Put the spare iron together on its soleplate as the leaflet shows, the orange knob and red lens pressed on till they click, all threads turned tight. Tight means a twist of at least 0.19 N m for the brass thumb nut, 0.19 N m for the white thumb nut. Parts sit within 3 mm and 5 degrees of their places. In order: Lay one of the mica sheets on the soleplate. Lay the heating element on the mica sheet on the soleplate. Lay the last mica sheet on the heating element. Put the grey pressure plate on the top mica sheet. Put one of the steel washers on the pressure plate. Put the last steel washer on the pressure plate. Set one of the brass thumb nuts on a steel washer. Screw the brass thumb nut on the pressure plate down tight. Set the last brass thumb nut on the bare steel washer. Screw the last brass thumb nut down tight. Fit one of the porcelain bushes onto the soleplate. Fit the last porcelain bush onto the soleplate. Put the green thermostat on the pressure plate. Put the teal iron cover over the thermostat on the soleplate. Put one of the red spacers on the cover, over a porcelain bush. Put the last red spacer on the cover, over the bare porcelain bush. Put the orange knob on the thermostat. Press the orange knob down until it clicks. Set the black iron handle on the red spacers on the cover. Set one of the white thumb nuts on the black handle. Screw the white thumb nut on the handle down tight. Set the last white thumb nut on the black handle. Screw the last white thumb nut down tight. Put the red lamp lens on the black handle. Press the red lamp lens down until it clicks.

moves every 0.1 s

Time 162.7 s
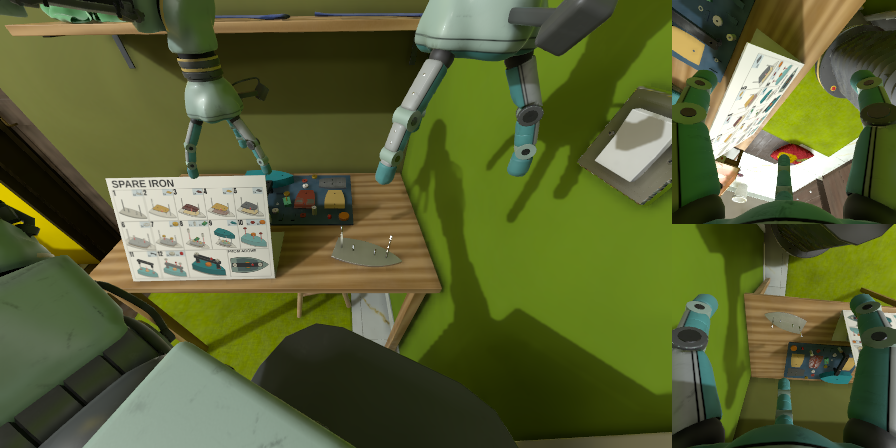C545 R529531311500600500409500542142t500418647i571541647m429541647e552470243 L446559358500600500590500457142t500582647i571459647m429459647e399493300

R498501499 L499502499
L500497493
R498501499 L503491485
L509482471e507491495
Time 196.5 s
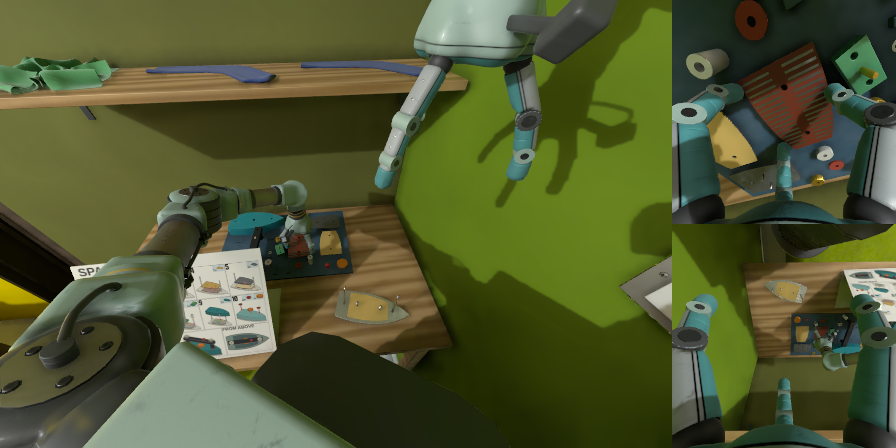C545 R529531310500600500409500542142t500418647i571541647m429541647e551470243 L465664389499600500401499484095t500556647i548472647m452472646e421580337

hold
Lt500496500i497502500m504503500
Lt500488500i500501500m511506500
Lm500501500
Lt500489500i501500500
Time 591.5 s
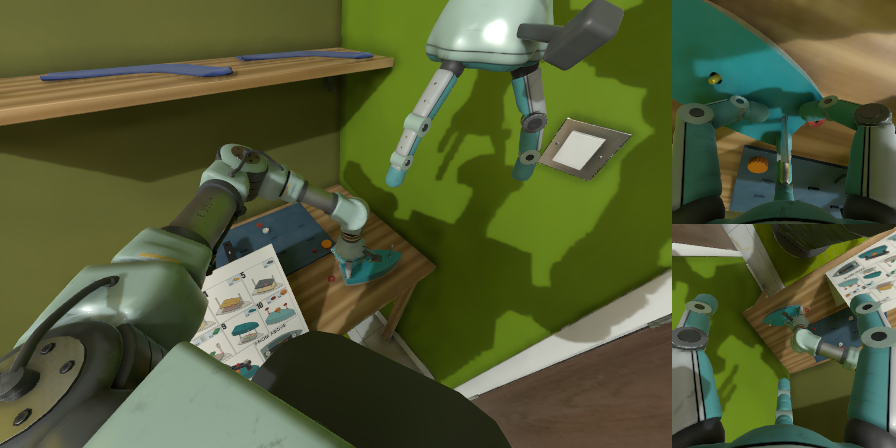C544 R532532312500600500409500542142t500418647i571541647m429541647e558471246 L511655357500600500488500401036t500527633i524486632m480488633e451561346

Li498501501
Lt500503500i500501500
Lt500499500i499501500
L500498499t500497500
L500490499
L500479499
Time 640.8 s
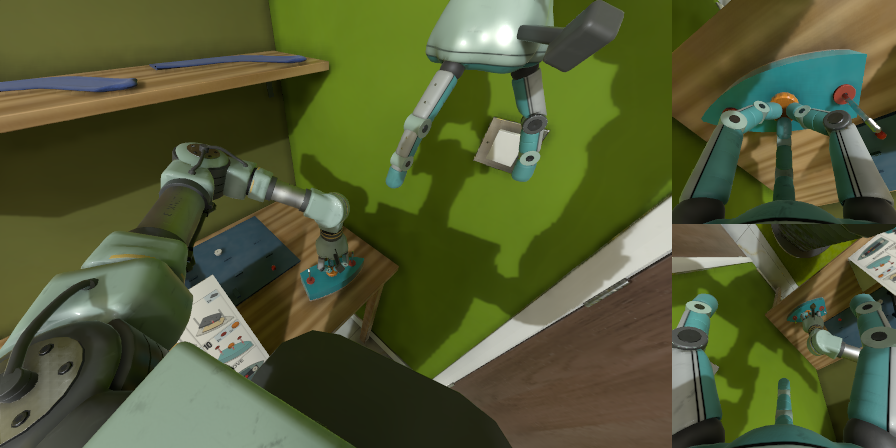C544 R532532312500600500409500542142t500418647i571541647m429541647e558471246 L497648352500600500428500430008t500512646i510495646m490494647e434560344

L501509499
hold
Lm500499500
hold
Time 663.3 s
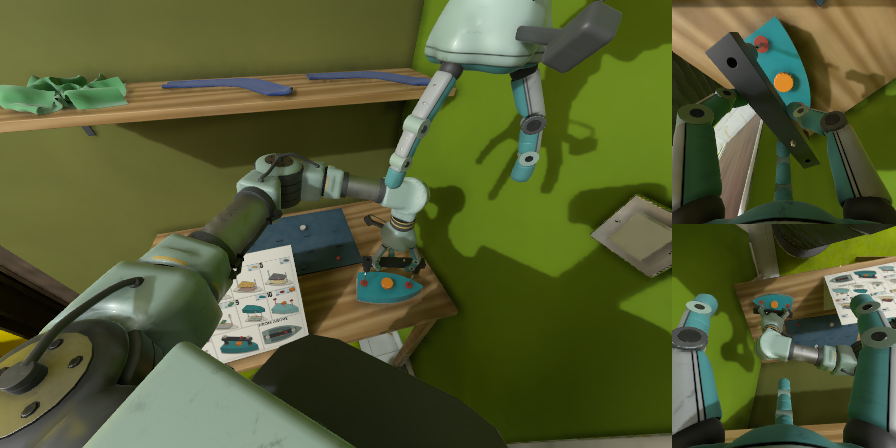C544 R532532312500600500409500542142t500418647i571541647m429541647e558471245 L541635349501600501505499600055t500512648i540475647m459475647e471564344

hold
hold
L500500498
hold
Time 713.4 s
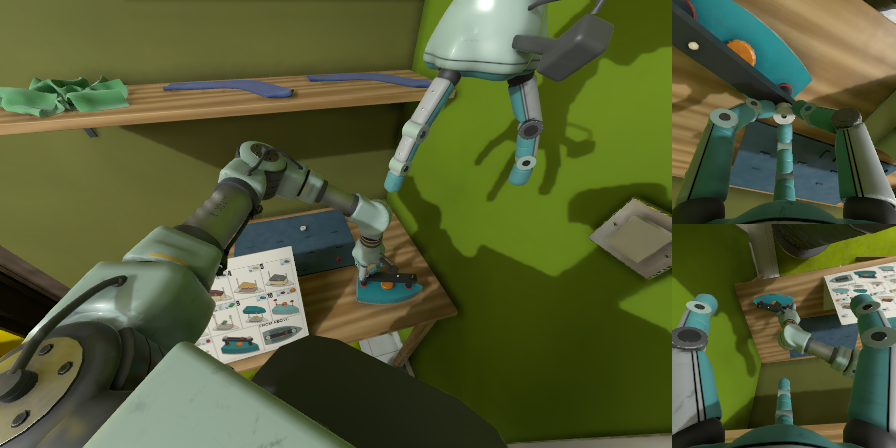C544 R532534312500600500409500542142t500418647i571541647m429541647e558471246 L523651350500600500456500410020t500518646i516490646m485492645e461560346

L500501499500564500500
L500500499501568500500
L500500499501569500500t500493497i494506496m507502497
L500500498501570500500t500492497i493507496m509503497
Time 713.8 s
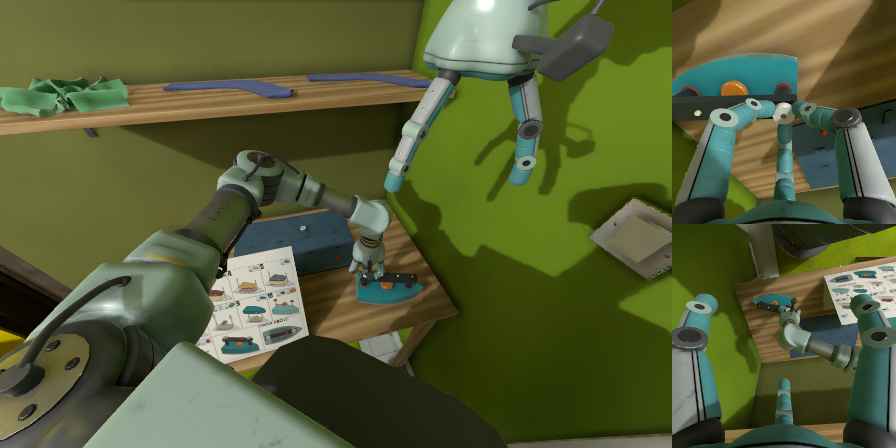C544 R532534312500600500409500542142t500418647i571541647m429541647e558471246 L523651350500600500406500467020t500518646i516490646m485492646e459564345

L500501499500570500500i491508495m510504496
L500500499500570500500t500492496i490509494m510505495
L500500499500570500500e497508499
L499500499500570500500
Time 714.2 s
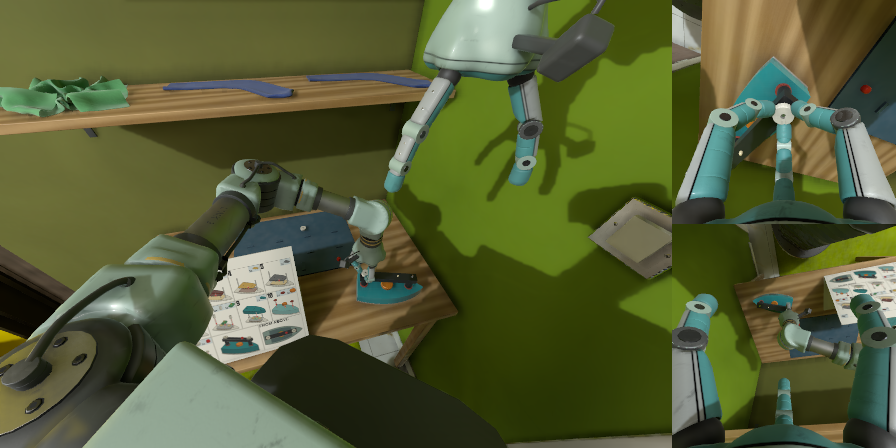C544 R532534312500600500409500542142t500418647i571541647m429541647e558471246 L523651350500600500412500548020t500517646i516490646m485492646e457569345

L499500499500570500500
L499500499500569500500
L499500499501569500500
L499500499501569500500
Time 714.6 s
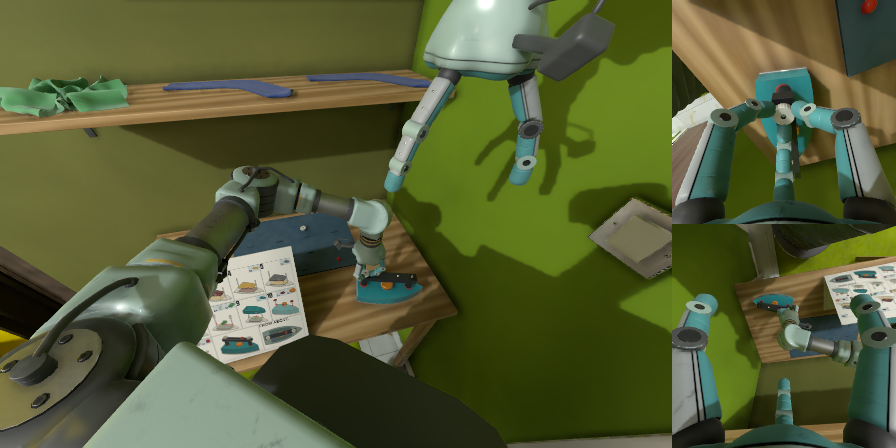C544 R532534312500600500409500542142t500418647i571541647m429541647e558471246 L523651350500600499476501597020t500517646i515490646m485491646e456572344

L499500499501570500500
L499500499500570500500
L500500499500570500500
L500500500500570500500i492509495m512504494
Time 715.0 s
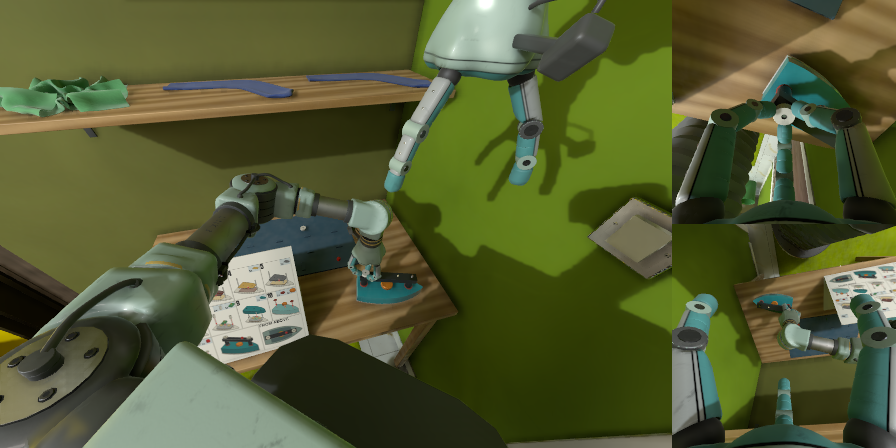C544 R532534312500600500409500542142t500418647i571541647m429541647e558471246 L523651350500600499556501583020t500518646i515490645m484492646e455576344

L500500500501570500500
L500500500501566500500
L500500499501546500500
L500500499500524500500
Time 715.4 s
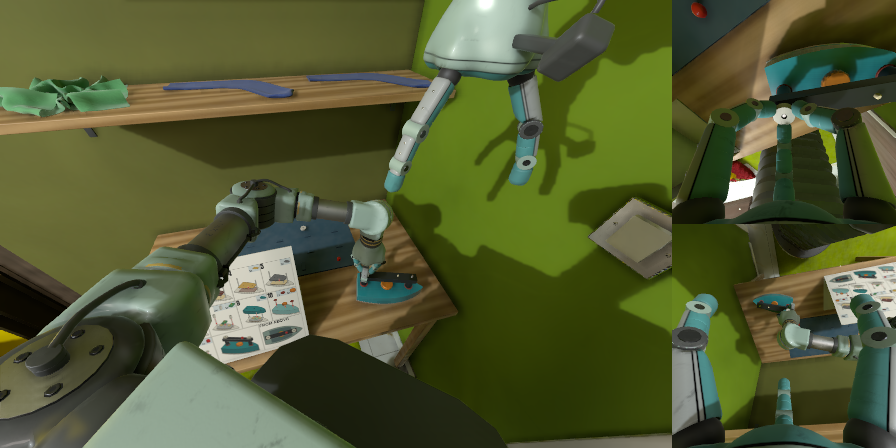C544 R532534312500600500409500542142t500418647i571541647m429541647e558471246 L523651350500600500598500521019t500518646i516491645m485492645e455579343

Lt500493497i493507496m508503496
Lt500494498i495506497m506502497
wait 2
Lm507503497
L500500499500499500500t500497499i497503499m503501499
L500500499500496500500t500500499i499500500m501500500
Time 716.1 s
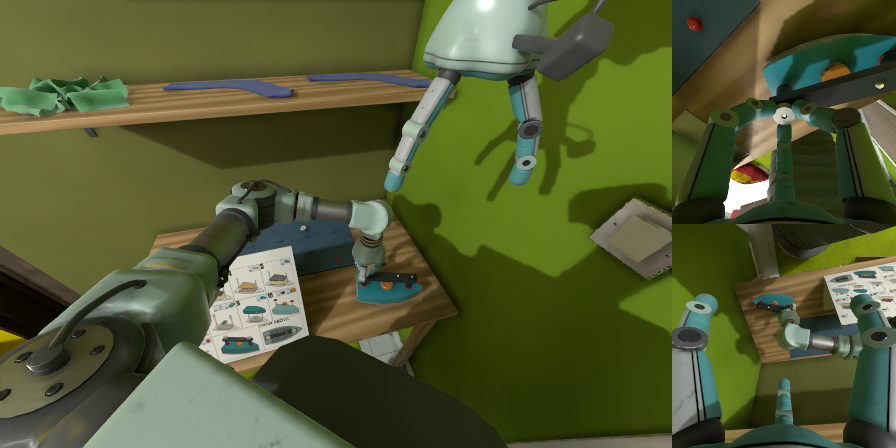C544 R532534312500600500409500542142t500418647i571541647m429541647e558471246 L523651350500600500599500515021t500519646i516491646m485492646e455579343

L500500499500495500500t500502500i501499500m499499500
L500499499t500503500i502499500m498499500
L500499499500498500500t500503500i503499500m497498500
hold
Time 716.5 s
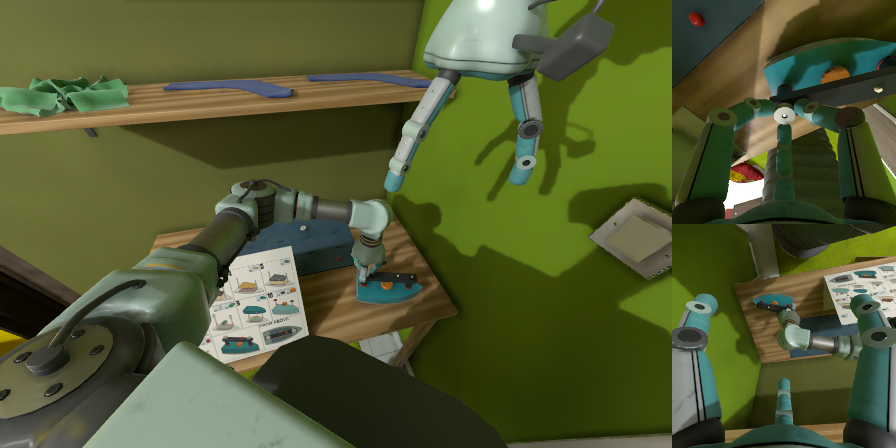C544 R532534312500600500409500542142t500418647i571541647m429541647e558471246 L523651350500600500598500519026t500522646i518490646m482490646e455579343

L501500498500487500500t500502500
L501501498500465500500i502499500m498499500
L501501498500444500500e504488503
L500501498500433500500t500501500m498499500
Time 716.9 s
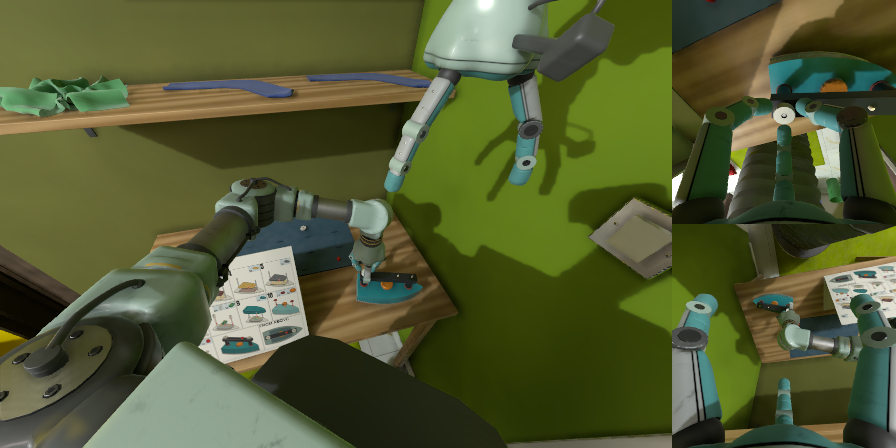C544 R532534312500600500409500542142t500418647i571541647m429541647e558471246 L523651350500600499587500550031t500524646i520489646m480489646e455578343

L500500499500429500500
L500500499500429500500
L500500499500429500500
L500500498500429501500
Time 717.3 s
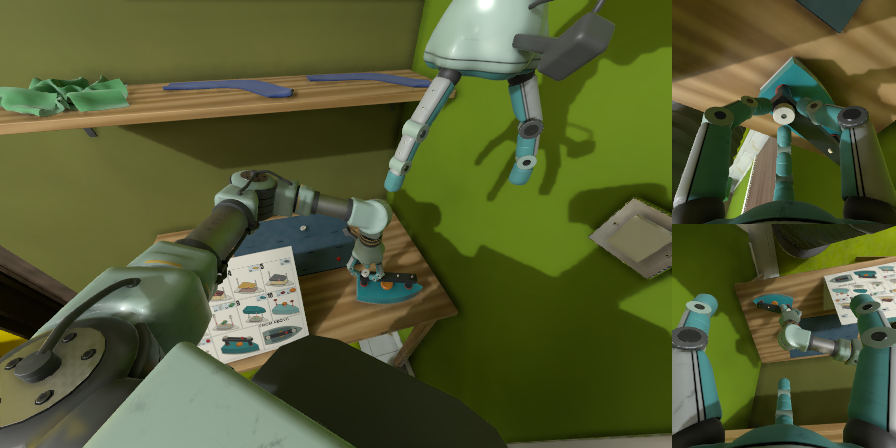C544 R532533312500600500409500542142t500418647i571541647m429541647e558471246 L523651350501600500520500598032t500525646i521488646m479488646e455573344

L500501498500429501500
L501500499500429500500
L501501499500429500500
L500500499500429500500
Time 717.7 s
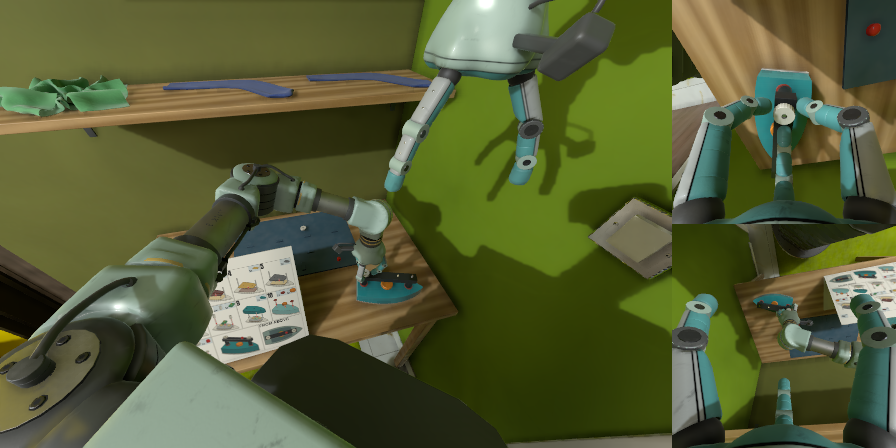C544 R532533312500600500409500542142t500418647i571541647m429541647e558471246 L523651350500600500440500580033t500525646i521488646m479488646e457570345

L500500499500429500500
L500500499500429500500
L500500499500429500500
L500501498500429500500e508486501
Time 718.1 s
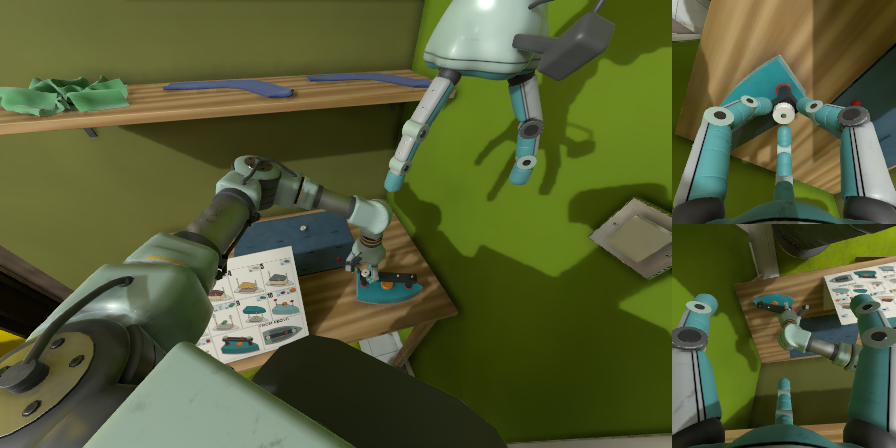C544 R532533312500600500409500542142t500418647i571541647m429541647e558471246 L523651350500600500400500508033t500525646i521488646m479488646e458566345

L500500498500429500500
L500500498500429500500
L500501499500429500500
L500502499500429500500
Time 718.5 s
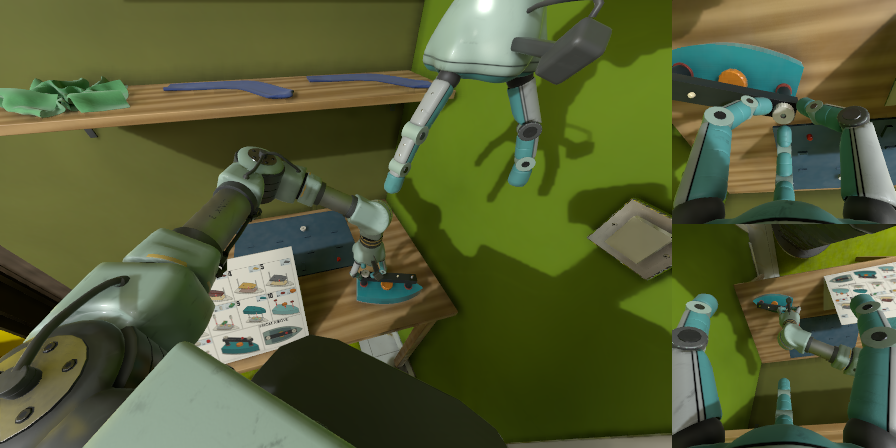C544 R532534312500600500409500542142t500418647i571541647m429541647e558471246 L523651350500600500429500430033t500525646i521488646m479488646e460562346

L500502499500441500500
L501501499500464500500
L500501499500485500500
hold
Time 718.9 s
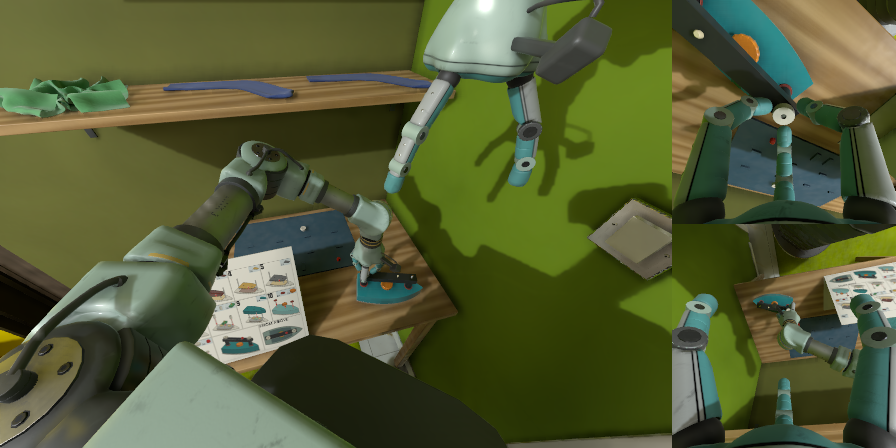C544 R532534312500600500409500542142t500418647i571541647m429541647e558471246 L523652350500600500474500404033t500525646i521488646m479488646e462560346

hold
hold
Lt500495500i496502500m503502500
hold
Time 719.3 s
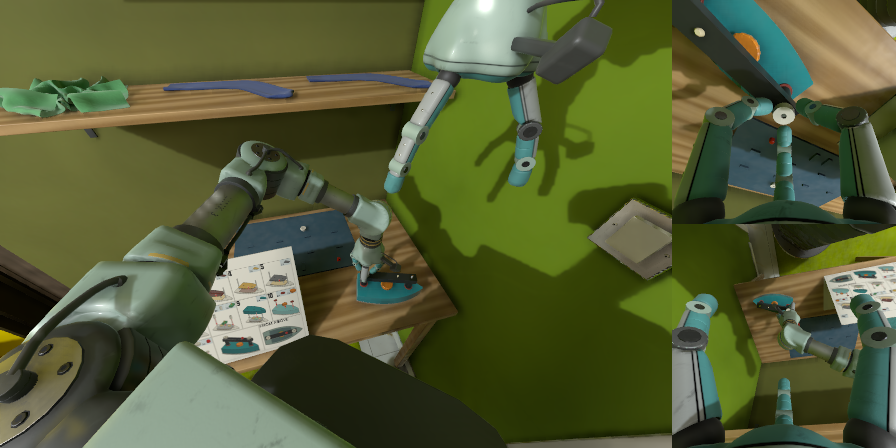C544 R532534312500600500409500542142t500418647i571541647m429541647e558471246 L523652350500600500474500403029t500522646i519489646m480489646e462560346

Lt500495500m503502500
Lt500496500i496502500m504502500
Lt500499500i500500501
Lt500501500m504501501
Lt500496498i495503497m503501498
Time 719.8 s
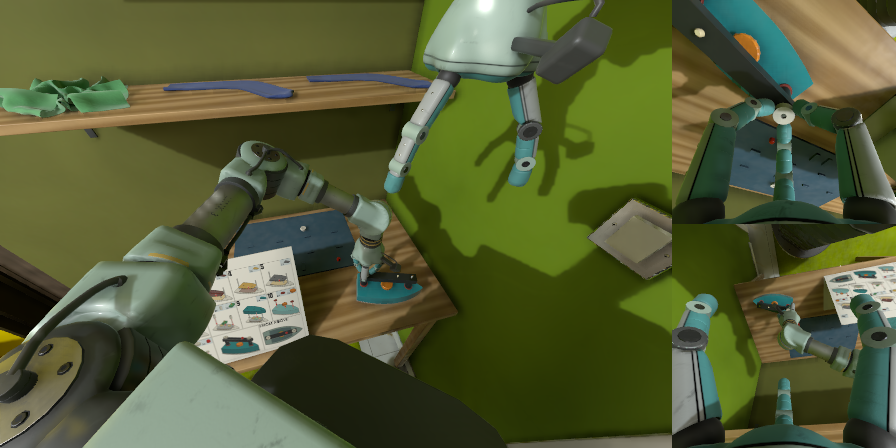C544 R532534312500600500409500542142t500418647i571541647m429541647e558471246 L523652350500600500474500403023t500519647i517490647m484491647e462560346

Lt500492497i490506495m507504496
L501501498500504500500t500495498i494503497m504502497
L501500498500512500500t500495498i493504497m505503498
L500500498500527500500t500494497i492504496m506503497
L500500499500545500500i492505496
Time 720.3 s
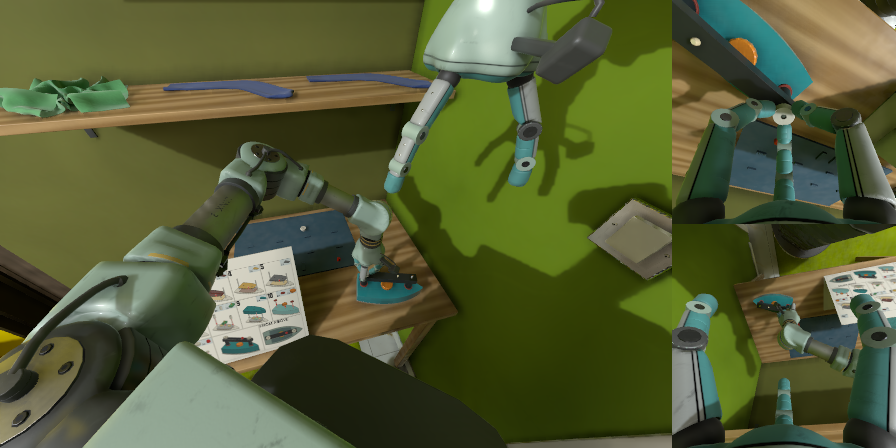C544 R532534312500600500409500542142t500418647i571541647m429541647e558471246 L523652350500600500462500408021t500518646i515490646m484491646e461560346

L500500499500560500500t500494498m508503497
L500500499500567500500
L500500499501569500500i494506497e497507500
L500500499501569500500t500493497i493507496m509503496
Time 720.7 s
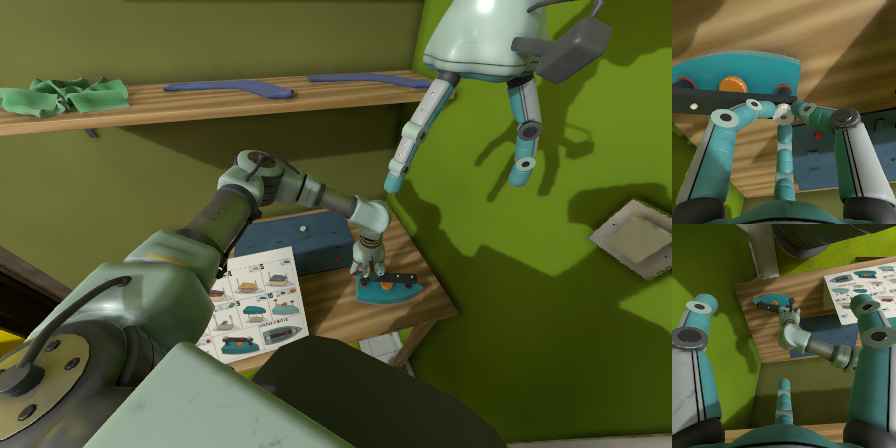C544 R532534312500600500409500542142t500418647i571541647m429541647e558471246 L523652350500600500409500458020t500517646i515489646m484492646e459564345

L500500499500570500500t500492497i491508495m511504495
L500500498500570500500t500491496i490508494m512504494
L500501498500570500500
L500500498500570500500
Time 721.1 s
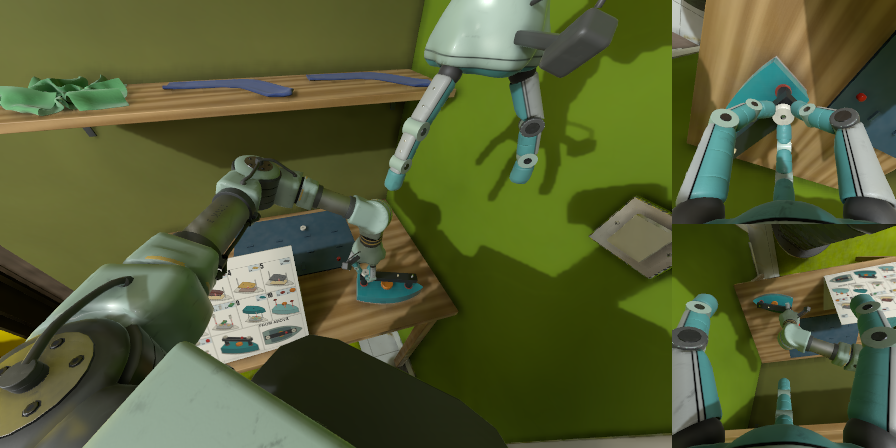C544 R532533312500600500409500542142t500418647i571541647m429541647e558471246 L523651350500600500408500539020t500517646i515490646m484491646e458567345

L500500498500569500500
L500500498500569500500
L500500498500569500500
L500500498500570500500
